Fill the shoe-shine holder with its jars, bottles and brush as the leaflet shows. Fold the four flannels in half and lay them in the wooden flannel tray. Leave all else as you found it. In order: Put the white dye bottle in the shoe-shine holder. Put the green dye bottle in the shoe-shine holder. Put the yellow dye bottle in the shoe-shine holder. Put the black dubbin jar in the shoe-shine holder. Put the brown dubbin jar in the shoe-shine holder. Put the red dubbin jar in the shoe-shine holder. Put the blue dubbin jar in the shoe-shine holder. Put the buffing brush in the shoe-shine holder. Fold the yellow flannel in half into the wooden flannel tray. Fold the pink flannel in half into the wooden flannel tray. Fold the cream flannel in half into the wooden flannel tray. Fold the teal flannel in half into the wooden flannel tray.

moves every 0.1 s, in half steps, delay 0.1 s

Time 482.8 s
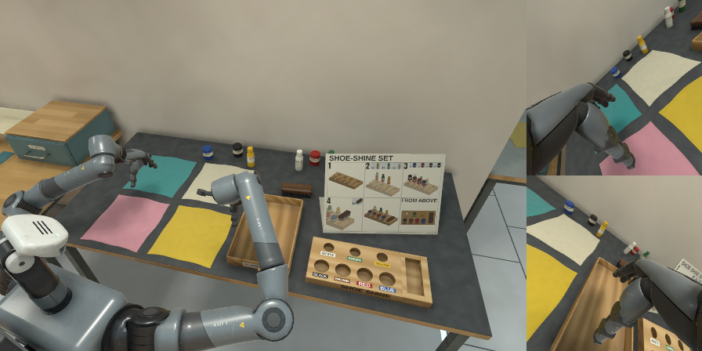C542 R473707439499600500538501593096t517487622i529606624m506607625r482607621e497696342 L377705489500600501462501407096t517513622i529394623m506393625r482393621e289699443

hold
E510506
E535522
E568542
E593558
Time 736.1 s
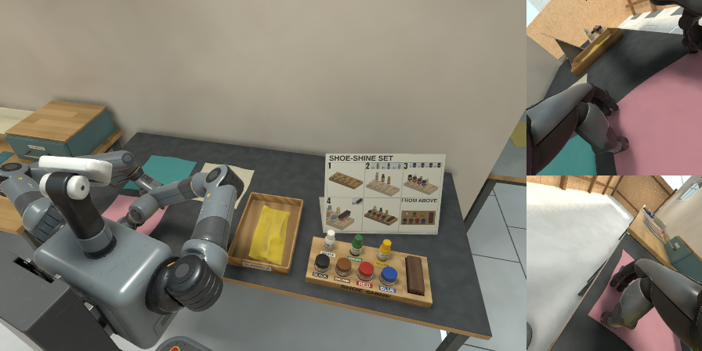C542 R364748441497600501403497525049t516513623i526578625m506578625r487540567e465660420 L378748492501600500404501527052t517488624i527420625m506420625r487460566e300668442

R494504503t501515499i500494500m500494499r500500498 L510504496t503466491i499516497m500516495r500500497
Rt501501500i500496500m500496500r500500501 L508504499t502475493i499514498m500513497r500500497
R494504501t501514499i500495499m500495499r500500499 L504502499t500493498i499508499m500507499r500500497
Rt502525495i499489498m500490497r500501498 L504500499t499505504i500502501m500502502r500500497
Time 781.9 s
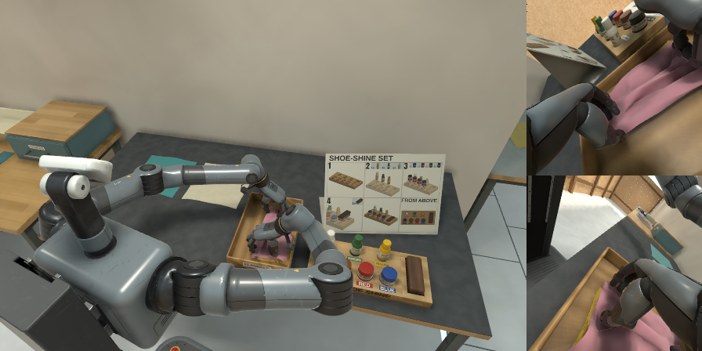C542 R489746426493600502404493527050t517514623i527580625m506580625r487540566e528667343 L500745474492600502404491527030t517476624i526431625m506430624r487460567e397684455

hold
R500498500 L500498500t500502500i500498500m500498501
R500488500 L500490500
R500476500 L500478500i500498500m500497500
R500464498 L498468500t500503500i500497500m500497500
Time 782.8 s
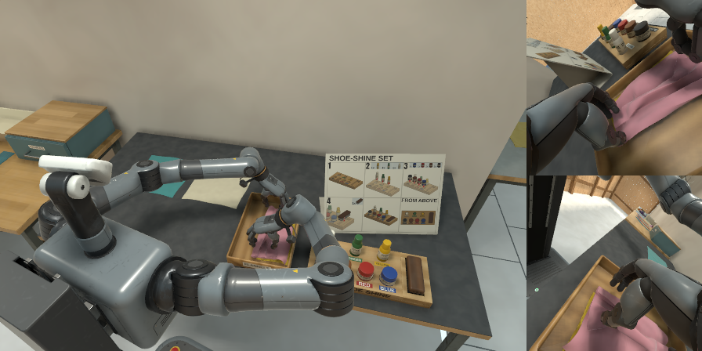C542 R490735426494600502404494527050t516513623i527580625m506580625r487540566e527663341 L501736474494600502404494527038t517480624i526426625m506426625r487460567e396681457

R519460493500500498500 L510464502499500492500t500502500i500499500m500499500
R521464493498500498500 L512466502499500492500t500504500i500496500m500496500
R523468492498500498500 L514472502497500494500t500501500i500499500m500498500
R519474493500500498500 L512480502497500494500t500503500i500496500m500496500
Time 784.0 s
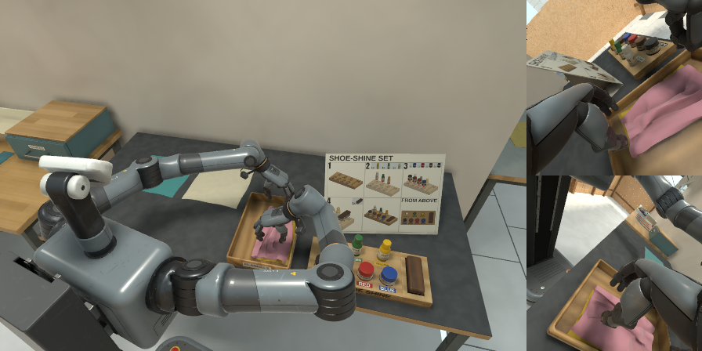C542 R496726424496600501404496526050t517513623i527580625m506580625r487540566e526657336 L505728475502600499404502527049t517486624i527420625m506420625r487460567e397678457

R486556504t500502500i500498500m500498500 L492550503500498498500t501488498i500506499m500506498r500500497
R486556502t500504500i500498500m500497500 L494550503t500496500i500504500m500505500r500500499
R486550502500502500500t501510498i500495499m500494499r500500497 L494544501t500496500i500503500m500503500
R488538502t500502500i500499500m500499500r500500501 L496534501t501489498i499507499m500507499r500500499
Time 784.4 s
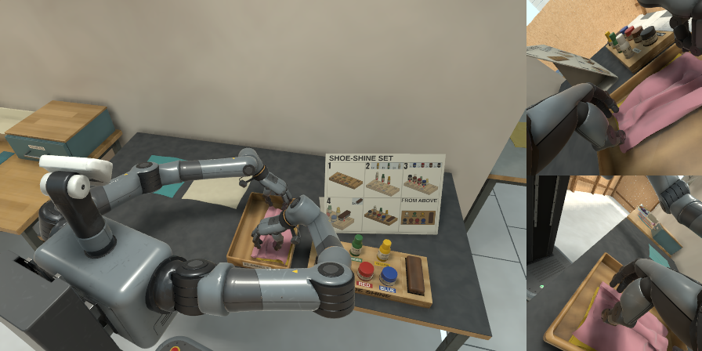C542 R493738424496600501404496527043t517518623i526577625m506576625r487540566e527661339 L503738475503600499403503526036t517478623i526425624m506426624r487460566e395683457

R492526501t500507499i500495500m500496499r500500499 L496524501t500501500i500501500m500501500r500500501
R496514501t499495501i500501501m500502501r500500502 L496512501t501491498i500506499m500506499r500500499
Lt499506501i500499501m500499501r500500501
Ri500502500 Lr500500501
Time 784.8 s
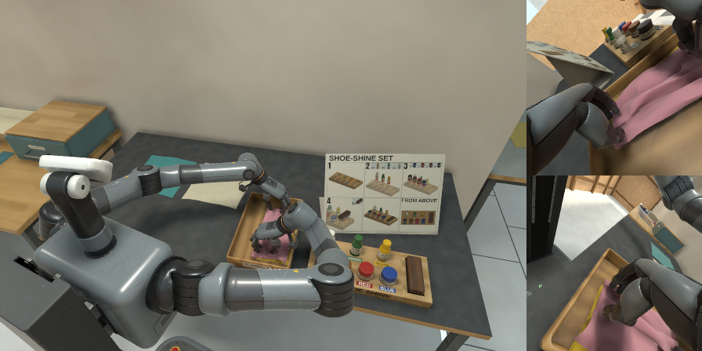C542 R492743425496600501404496527036t517522623i526574625m506574624r487540566e527664341 L503742475503600499403503526026t517472622i526430624m506430624r487460566e395686456

hold
hold
R500508500i500501500m500501500 L500508498m500499500
R500516500 L499514496t500501500
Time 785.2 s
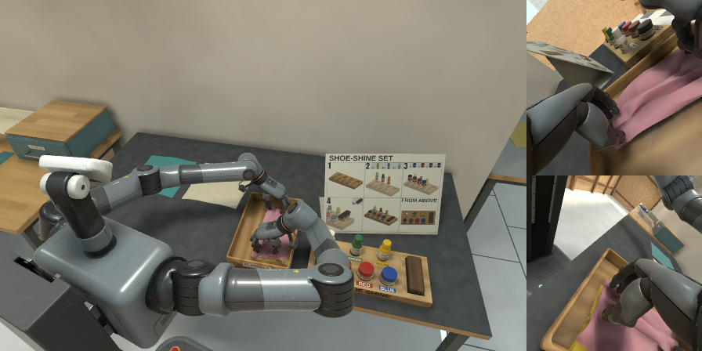C542 R492743425496600501404496527041t516518624i526575625m506575625r487540567e527664341 L503742475503600499403503526033t517478623i526428625m506429625r487460567e394686456

R500518500 L499516496
R500514500 L500512498
L500510498
R500504500
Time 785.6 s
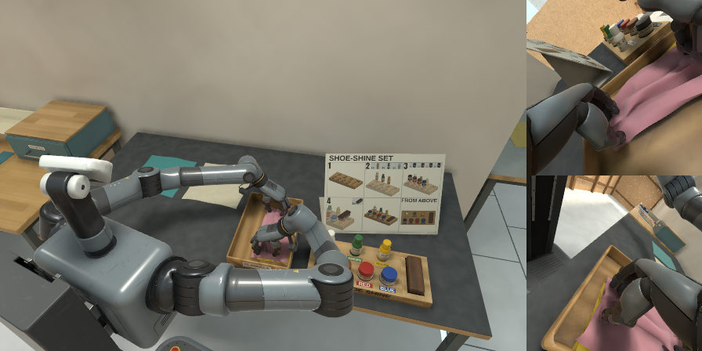C542 R492746425496600501404496527042t516518624i526576625m506576625r487540567e527665342 L502745475503600499403503526034t516478623i526428625m506428625r487460567e395687456

L500502500
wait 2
R500502500 L500502500
R500504498t501498500i500501500m500501500 Lt501502501i500498500m500498500
R500504498500506500500t501497500 L502502500500498500500
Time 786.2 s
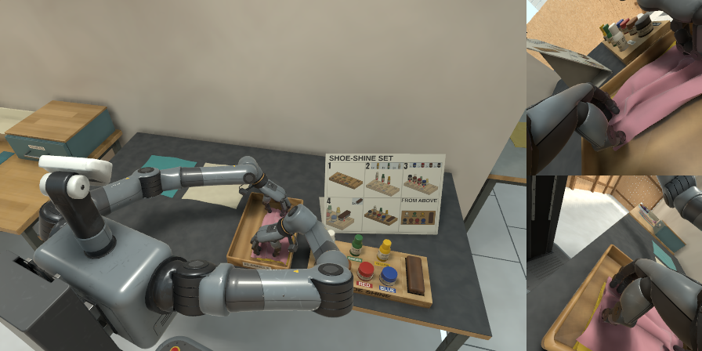C542 R492746425496600501404496527042t516518624i526576625m506576625r487540567e527666342 L503746475503600499403503526034t516478623i526428625m506428625r487460567e395688456

R501504496500512500500t501496500i500502500m500502500 L504502499t501503500i500497500m500497500
R503502493500514500500t501495500i500503500m500503500 L504502499t501504500i500497500m500496500
R503502493500514500500 L504502499i500498500m500498500
R503502493500514500500t501494500i500503500m500503500 L504502501t500505500i500497500m500497500
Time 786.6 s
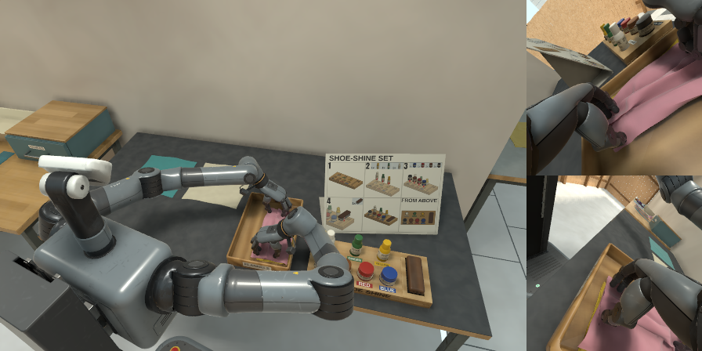C542 R492746424497600501406497535047t516515623i526578625m506579625r487540567e527665340 L503746475503600499403503525040t517481624i526425625m506425624r487460567e395687455

R503502493500514502500 L504502501500498500500t500505500
R503502493500514502500t502493500i500503500m500503500 L504502499t500506500i500496500m500496500
R501502494500512500500 L504502499t500505500i500498500
R503504493500510500500t502492500i500504500m500504500 L504502501t500506500i500497500m500495500
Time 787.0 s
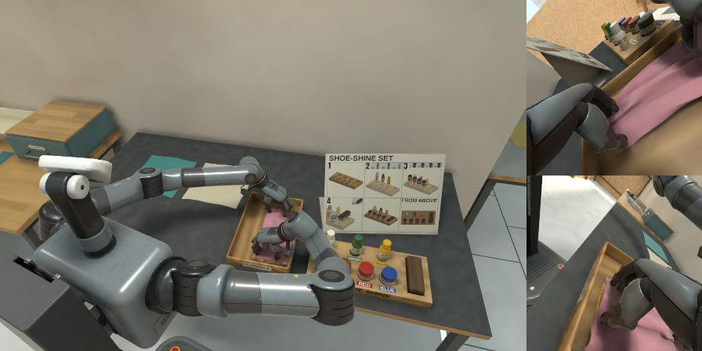C542 R493746423497600502410496544055t516511623i527581625m506582625r487540567e527663337 L504746474503600500403503524047t517486624i526422625m506422624r487460567e396687455

R503504495500510500500 L504502501i500497500
hold
R502502498
hold
